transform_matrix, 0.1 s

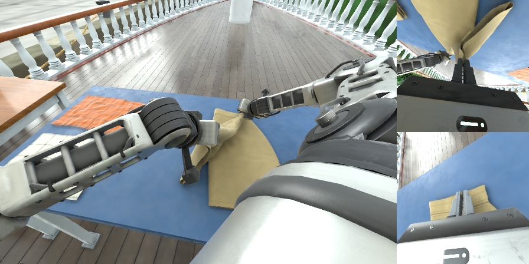R 409 -668 835, 61 -40 -69, -76 -56 -35, 5. L 305 -284 1018, 20 -62 -76, 84 50 -19, 4. Base. Head -45 45. Camera 98 -57 1344, 50 -50 -71, -71 -71 0
right matrix: 0.245 -0.755 0.608 0.409 -0.730 -0.557 -0.397 -0.668 0.639 -0.346 -0.687 0.835; gripper: 0.005
left matrix: -0.497 0.844 0.202 0.305 0.601 0.503 -0.621 -0.284 -0.625 -0.187 -0.758 1.018; gripper: 0.004
base: 0.000 0.000 0.000
head: -0.784 0.784

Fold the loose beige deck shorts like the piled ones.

right matrix: 0.244 -0.755 0.608 0.411 -0.731 -0.555 -0.397 -0.667 0.638 -0.348 -0.687 0.834; gripper: 0.000
left matrix: -0.497 0.844 0.201 0.306 0.601 0.502 -0.622 -0.283 -0.626 -0.189 -0.757 1.018; gripper: 0.000
base: 0.000 0.000 -0.004
head: -0.782 0.786
